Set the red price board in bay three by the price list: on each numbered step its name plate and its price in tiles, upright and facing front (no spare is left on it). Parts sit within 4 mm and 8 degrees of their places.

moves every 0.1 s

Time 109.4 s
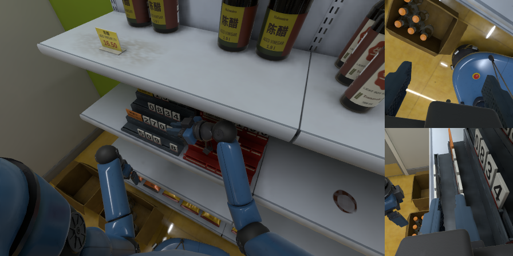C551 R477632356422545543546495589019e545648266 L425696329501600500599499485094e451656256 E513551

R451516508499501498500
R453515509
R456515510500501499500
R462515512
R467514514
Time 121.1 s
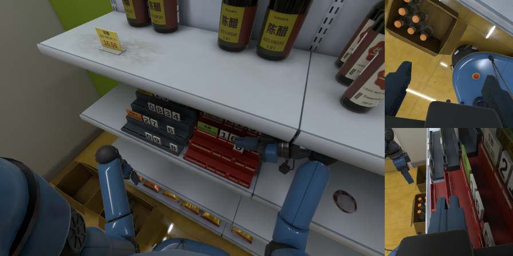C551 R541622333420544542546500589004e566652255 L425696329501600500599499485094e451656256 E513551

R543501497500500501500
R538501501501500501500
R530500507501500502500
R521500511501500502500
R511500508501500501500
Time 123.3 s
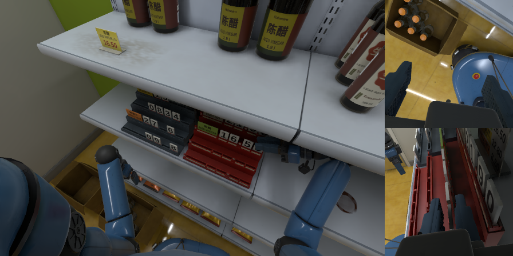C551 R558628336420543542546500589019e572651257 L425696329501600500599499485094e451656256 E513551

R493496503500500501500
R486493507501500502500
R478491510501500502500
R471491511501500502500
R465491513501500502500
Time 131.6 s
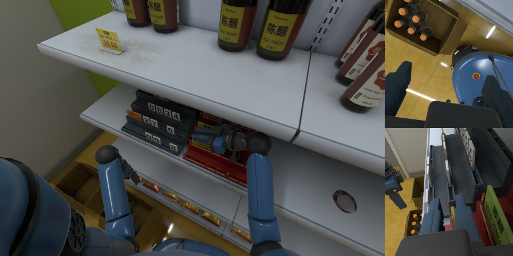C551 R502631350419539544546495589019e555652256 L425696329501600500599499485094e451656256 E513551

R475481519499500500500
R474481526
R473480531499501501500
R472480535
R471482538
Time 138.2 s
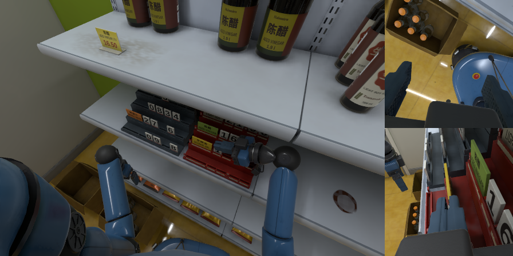C551 R523636339419538545547496588003e559655245 L425696329501600500599499485094e451656256 E513551

hold
hold
hold
R495497501
R487493505499500499500
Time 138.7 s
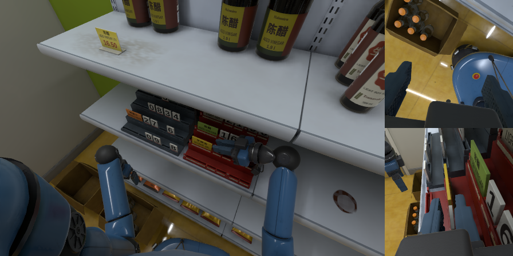C551 R522636340419538545547496588018e559655246 L425696329501600500599499485094e451656256 E513551

R478490511
R470490515499500499500
R464492517499500498500
R460494519
R457495521499501499500
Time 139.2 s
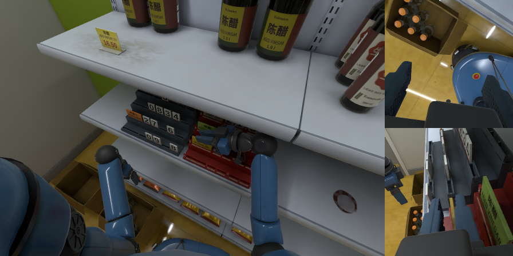C551 R505632348420541544547496588018e556652256 L425696329501600500599499485094e451656256 E513551

R454497523499501498500
R453498524
R453499524499500498500
R453501524
R453503524500500499500
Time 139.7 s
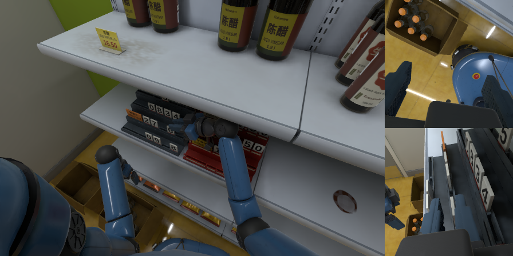C551 R479631361422545543547497588018e545646270 L425696329501600500599499485094e451656256 E513551

R455504524500500499500
R457505524499501499500
R460507522499501499500
R463508520
R469508517
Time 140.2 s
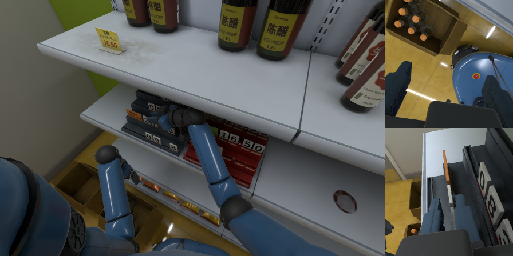C551 R455634373423546543547497588018e533637281 L425696329501600500599499485094e451656256 E513551

R476508513
R486506508
R495503503500500499500
R500500501
hold
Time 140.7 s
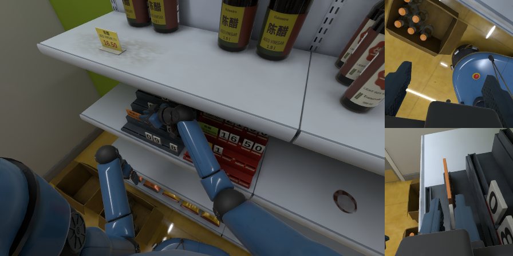C551 R448637377423547543547496588018e529633284 L425696329501600500599499485094e451656256 E513551

hold
R500500500500500500481
hold
hold
hold
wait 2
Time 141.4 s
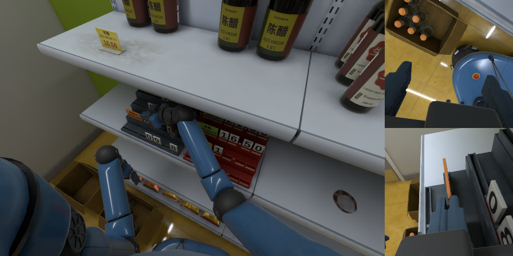C551 R448637377423547543547496588003e529633284 L425696329501600500599499485094e451656256 E513551

R501496500
R501489500
R501484497501500501500
R503485490
R509488483501500501500
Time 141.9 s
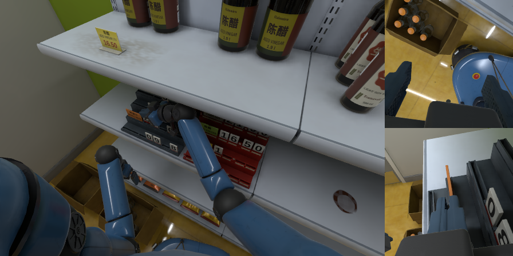C551 R449631375423546543547496588003e529633284 L425696329501600500599499485094e451656256 E513551

R517490479
R525492476
R531494474
R537496472
R541498472
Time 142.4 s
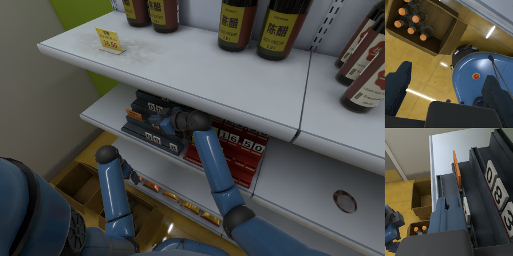C551 R463628362422545544547496588003e537642274 L425696329501600500599499485094e451656256 E513551

R544499472499499499500
R545500473499499498500
R546502474499499498500
R546503475
R547503476500499499500
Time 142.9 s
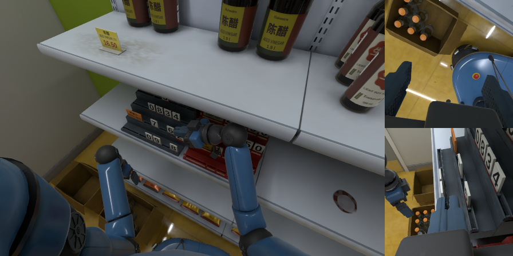C551 R488628347423547543547496588003e549650262 L425696329501600500599499485094e451656256 E513551

R548504477500499498500
R548504478
R547505480499499499500
R546505483
R543505486
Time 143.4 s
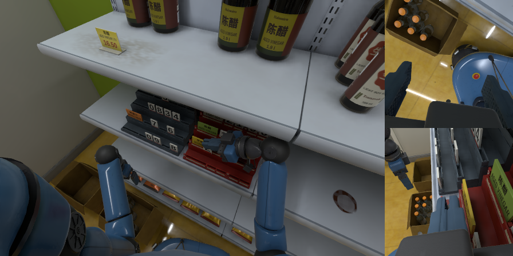C551 R514630336424549542546495589003e558654251 L425696329501600500599499485094e451656256 E513551

R538505489
R532504494501500500500
R525503499501499501500
R518503504501499502500
R510502506
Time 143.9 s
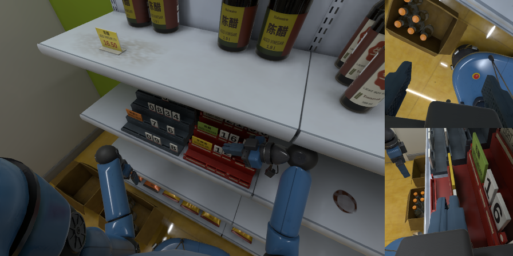C551 R530632334422547542545495589003e561654249 L425696329501600500599499485094e451656256 E513551

R504501504
hold
hold
hold
hold
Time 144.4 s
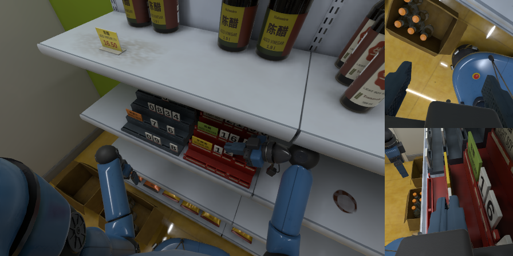C551 R532632335422547542545495589003e562654249 L425696329501600500599499485094e451656256 E513551

R500505500
R499509500
R499510500
R500509500
R500505500
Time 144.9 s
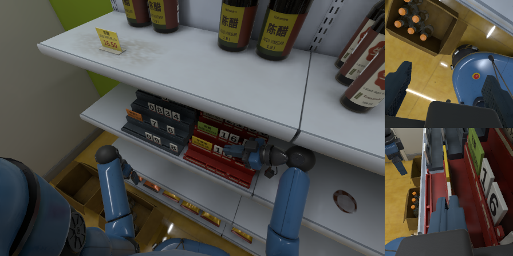C551 R531637335422547542545495589003e561654247 L425696329501600500599499485094e451656256 E513551

hold
hold
R500501500500500500515
hold
hold
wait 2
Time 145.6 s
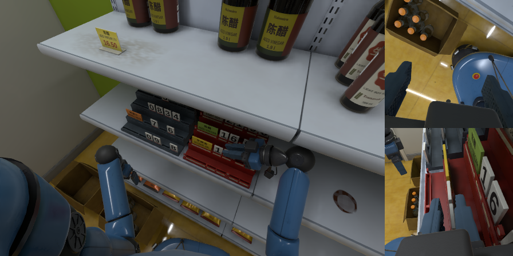C551 R531637335422547542545495589018e561655246 L425696329501600500599499485094e451656256 E513551

hold
R496495501
R489488505
R480486508499500499500
R471489509499500498500
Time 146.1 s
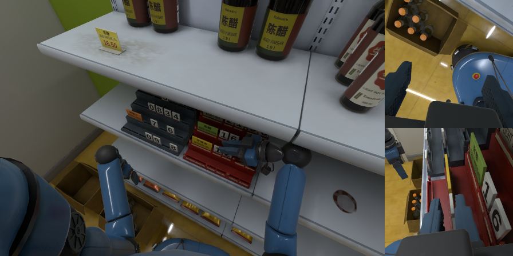C551 R526633337423548542545495589018e560654250 L425696329501600500599499485094e451656256 E513551

R464494508499500498500
R460499507499501498500
R456504507
R454508507500500499500
R454512506
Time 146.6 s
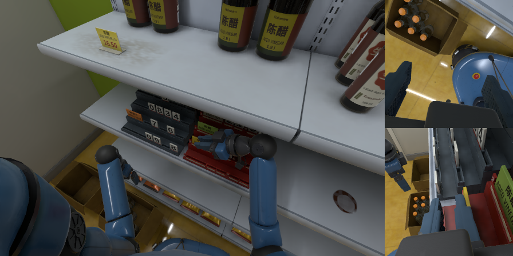C551 R504634341425551541545495589018e555653254 L425696329501600500599499485094e451656256 E513551

R456514507
R459516508501500501500
R463517508501500502500
R470517509501500503500
R478516510502500503500
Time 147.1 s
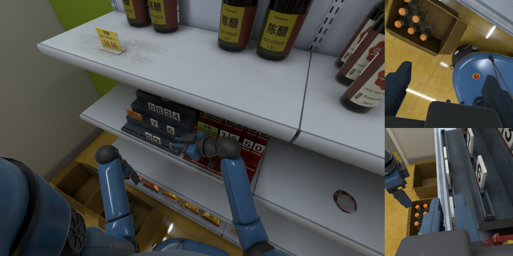C551 R482643345423549541545495589018e549652255 L425696329501600500599499485094e451656256 E513551

R487512507502500503500
R496506503
hold
R501500500
hold
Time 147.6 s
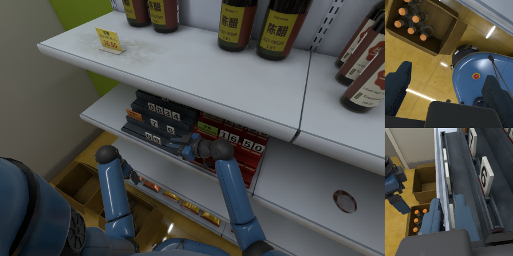C551 R479646347422546542545495589018e549652254 L425696329501600500599499485094e451656256 E513551

R500500500500500500481
hold
hold
hold
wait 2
R500496500
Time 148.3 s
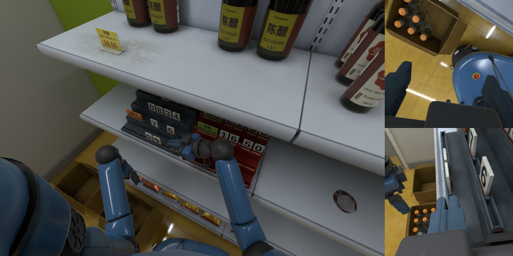C551 R479646347422546542545495589004e549652254 L425696329501600500599499485094e451656256 E513551

R500488500
R505484498
R514484494499500499500
R524486489
R533488485498500499500
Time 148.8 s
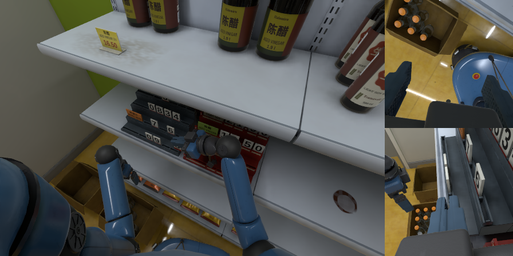C551 R485639345423547542545495589004e550652255 L425696329501600500599499485094e451656256 E513551

R540489483498500499500
R545491482498500499500
R547493481498500499500
R549494482498500498500
R550496483
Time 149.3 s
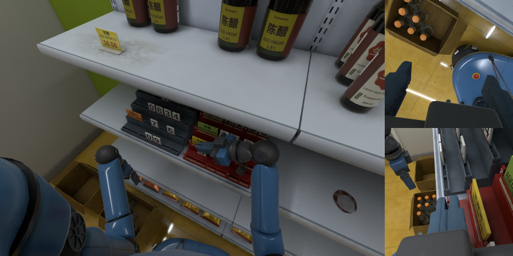C551 R509634335424551541546497589004e556654249 L425696329501600500599499485094e451656256 E513551

R550497484498500499500
R549498485
R547498488499500500500
R541498492499500501500
R535499496500500502500
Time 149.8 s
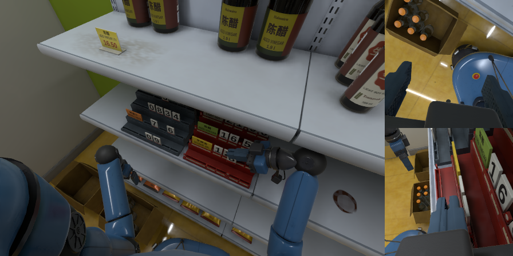C551 R535632328424551540546499589004e562654247 L425696329501600500599499485094e451656256 E513551

R526500500501500503500
R516500505501500504500
R507499506501500503500
R502499504
hold
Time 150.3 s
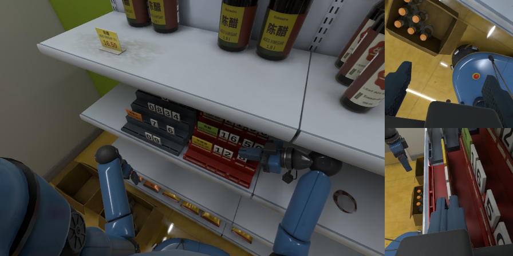C551 R543632329422547541546500589004e564654248 L425696329501600500599499485094e451656256 E513551

R500500500
hold
R500503500
R500507500
R500510500
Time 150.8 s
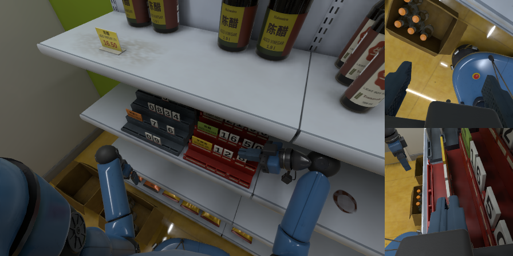C551 R543634330422547541546500589004e564654247 L425696329501600500599499485094e451656256 E513551

R500510499
R500507499
R500503500
hold
hold
R500500500500500500515
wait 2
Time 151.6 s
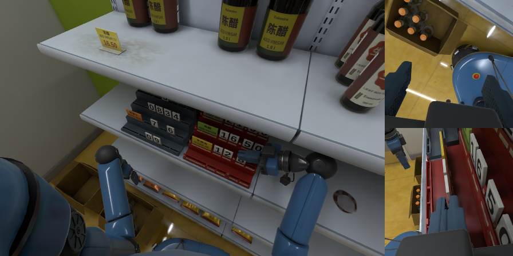C551 R543637329422547541546500589004e563655245 L425696329501600500599499485094e451656256 E513551

hold
hold
hold
R496497501
R490491502
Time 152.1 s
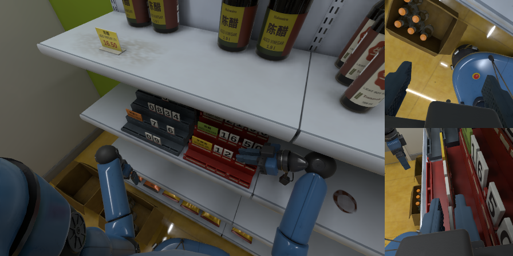C551 R542636330421547541546500589019e563655245 L425696329501600500599499485094e451656256 E513551

R482487504
R475488507501500500500
R468491509
R464494510
R460496511501500500500
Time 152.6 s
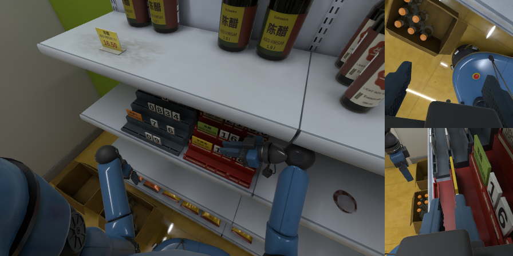C551 R526631334422547541546499589019e561654249 L425696329501600500599499485094e451656256 E513551

R456499512
R453501513501500500500
R452503514
R451506515501500501500
R451507516502500501500
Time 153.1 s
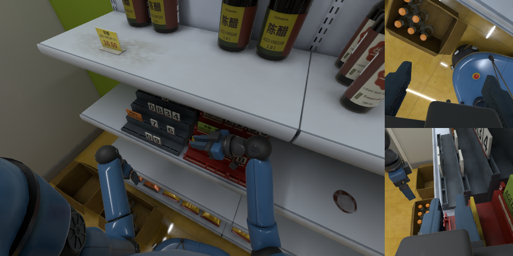C551 R499633342421546541546498589019e555653253 L425696329501600500599499485094e451656256 E513551

R451508517
R451510517501500500500
R453510517
R454511517501500501500
R457511517
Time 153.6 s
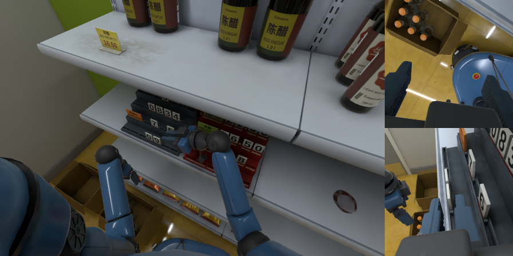C551 R473639351421544542545497589019e546650260 L425696329501600500599499485094e451656256 E513551

R460511517501500500500
R463511517502500500500
R467511516
R472510514501500501500
R478509512
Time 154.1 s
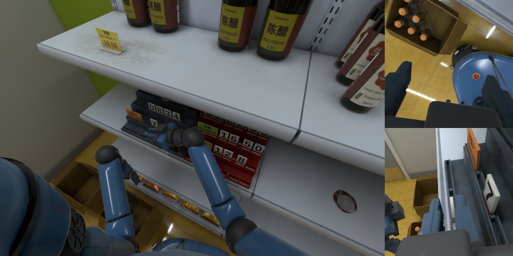C551 R454644360420543542545495589019e537646268 L425696329501600500599499485094e451656256 E513551

R486507509
hold
hold
R501500500
hold
R500500500500500500481
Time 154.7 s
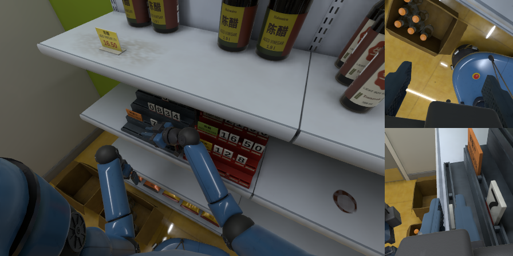C551 R451646361420543543545495589019e535644270 L425696329501600500599499485094e451656256 E513551

hold
hold
hold
hold
hold
R500496500
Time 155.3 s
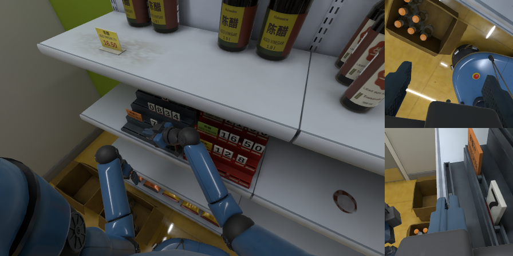C551 R451646361420543543545495589003e535644270 L425696329501600500599499485094e451656256 E513551

R500488500
R501484496501500501500
R503484489501500502500
R508486483
R516488480500500501500
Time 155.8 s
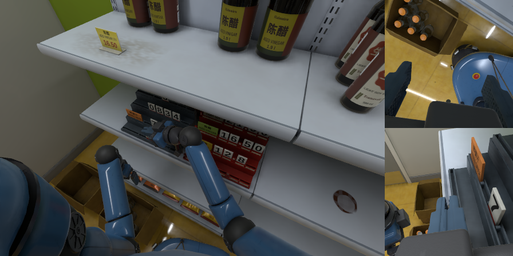C551 R453638357420541543545495589003e537646267 L425696329501600500599499485094e451656256 E513551

R524490478500500501500
R531491477
R537492476500500501500
R542493476
R545495476
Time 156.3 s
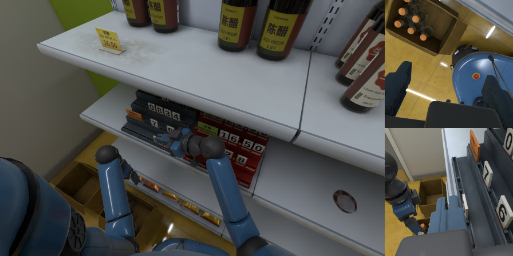C551 R471634344419540544546496589003e546652256 L425696329501600500599499485094e451656256 E513551

R546496476499500500500
R547497478
R548498479498499500500
R549499480
R549499481499500499500
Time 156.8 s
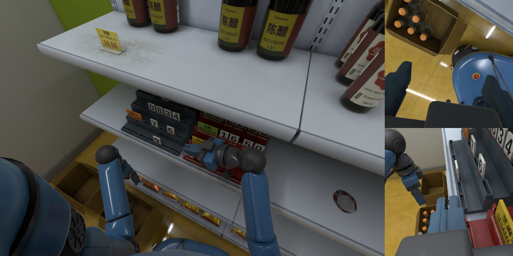C551 R498632332419541542546498589003e555655243 L425696329501600500599499485094e451656256 E513551

R549499483
R550499484499500499500
R551500485
R551500487499500500500
R550501490
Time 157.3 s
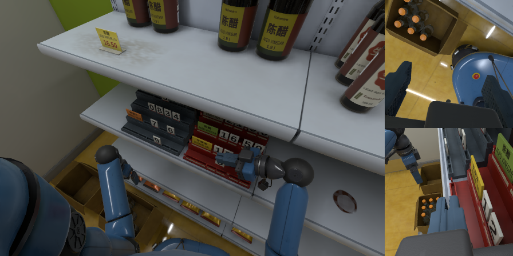C551 R526632323420542542546498589003e558656237 L425696329501600500599499485094e451656256 E513551

R548501493499500499500
R544501496
R539500500499500500500
R533500506
R525500511
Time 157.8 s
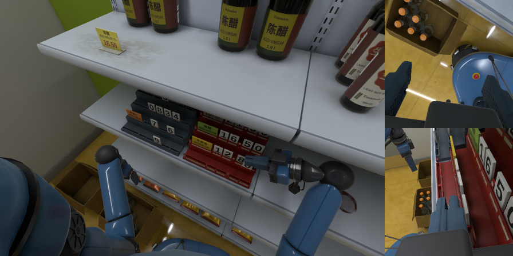C551 R548632322420543542546500589003e563655242 L425696329501600500599499485094e451656256 E513551

R516500510500500501500
R507500505
hold
hold
hold
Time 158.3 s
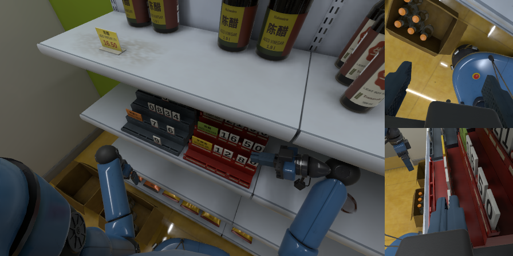C551 R552632325419542542546500589003e566654245 L425696329501600500599499485094e451656256 E513551

hold
R500505501
R500510500
R500510500
R500509500
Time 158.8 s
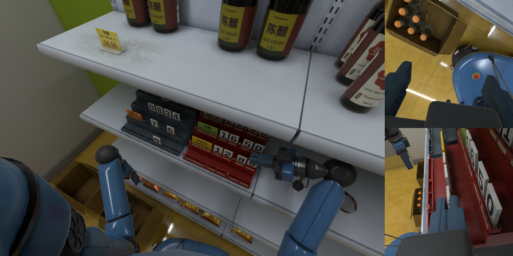C551 R552635325419542542546500589003e565655243 L425696329501600500599499485094e451656256 E513551

R500505500
hold
hold
R500501500500500500515
hold
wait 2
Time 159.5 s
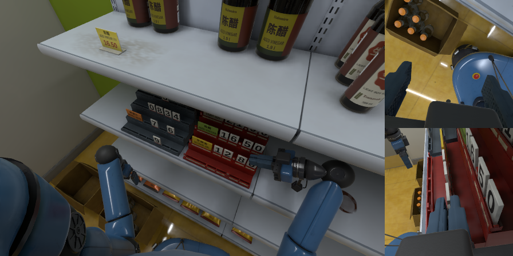C551 R552637325419542542546500589013e564655243 L425696329501600500599499485094e451656256 E513551

hold
hold
R496497502
R490494505
R482492508500500499500
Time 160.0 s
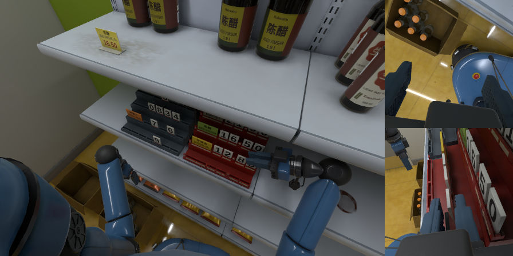C551 R549635327420542542546500589018e564655244 L425696329501600500599499485094e451656256 E513551

R475491510
R468491512500500499500
R463491514
R459491517500500499500
R456492519500500498500
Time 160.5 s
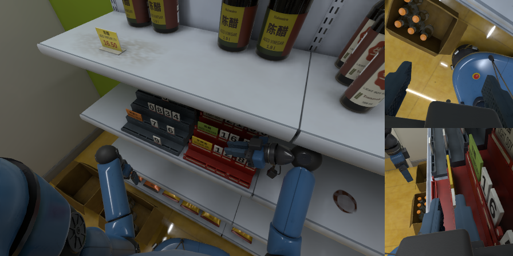C551 R529631335421544541546499589018e562654248 L425696329501600500599499485094e451656256 E513551

R453494520
R452495522500500499500
R453495522500500498500
R453496523500500498500
R453497524500500498500
